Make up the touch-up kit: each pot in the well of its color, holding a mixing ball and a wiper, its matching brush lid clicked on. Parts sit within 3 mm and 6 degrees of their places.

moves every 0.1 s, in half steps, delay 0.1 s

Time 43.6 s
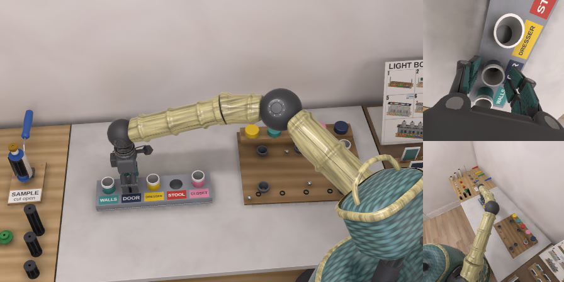C549 R434875537500600500508500400060e548779523

R502470500
R512450502
R528434505
R559446511e560448527
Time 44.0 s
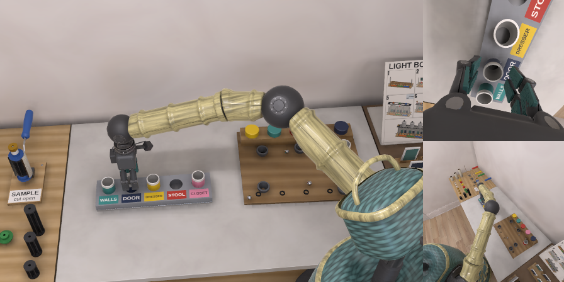C549 R436866538500600500508500400060e552771523

R588470518e584450541
R606490523e594454545
R608496523e594460541
R606498521e593464537
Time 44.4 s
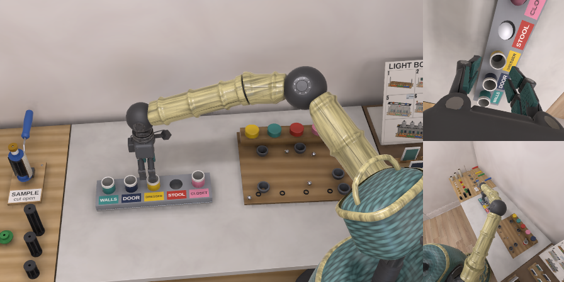C549 R455860542499600500508500400060e571761532

R608500521e592468533
R610502524e594472531
R606500523e593476527
R606500523e593478523
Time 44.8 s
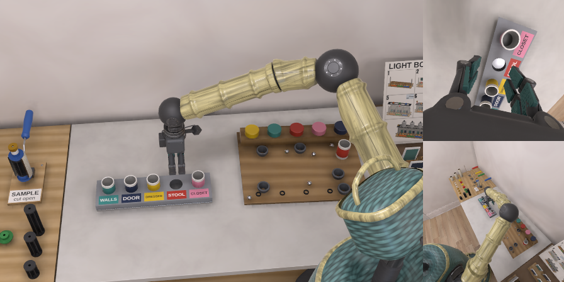C549 R478860547499600500508500400060e592754539

R606500523e594480519
R606500521e595484517
R606500521e595488515
R606500523e598490511
